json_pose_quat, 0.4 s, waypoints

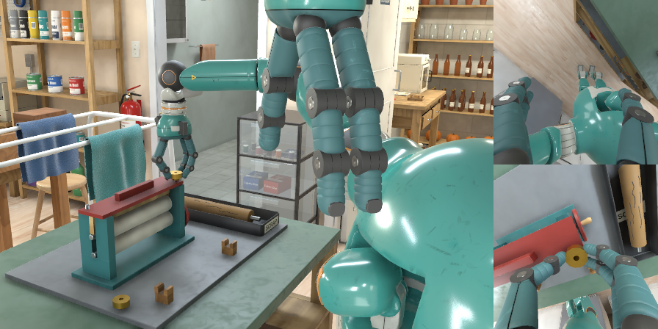R 286 -696 1053, 0 0 -100, -90 -44 0, 23, tips 0 -21 144, 12 19 146, -12 19 146. L 316 196 1326, 0 0 -100, 0 -100 0, 126, tips 0 75 145, 12 -74 147, -12 -74 147. Base. Camera 449 521 1416, -26 -93 -27, -96 27 1
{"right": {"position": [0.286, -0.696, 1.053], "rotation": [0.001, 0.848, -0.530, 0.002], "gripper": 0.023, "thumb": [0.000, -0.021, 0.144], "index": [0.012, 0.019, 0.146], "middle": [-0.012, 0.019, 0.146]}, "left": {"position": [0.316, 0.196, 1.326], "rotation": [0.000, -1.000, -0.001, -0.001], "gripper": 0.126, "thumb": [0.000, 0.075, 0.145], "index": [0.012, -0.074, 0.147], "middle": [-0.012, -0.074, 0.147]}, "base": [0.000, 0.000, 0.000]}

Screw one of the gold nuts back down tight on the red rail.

{"right": {"position": [0.287, -0.696, 1.053], "rotation": [0.000, 0.533, -0.846, 0.002], "gripper": 0.008, "thumb": [0.000, 0.010, 0.128], "index": [0.012, -0.007, 0.134], "middle": [-0.012, -0.007, 0.134]}, "left": {"position": [0.316, 0.195, 1.325]}}
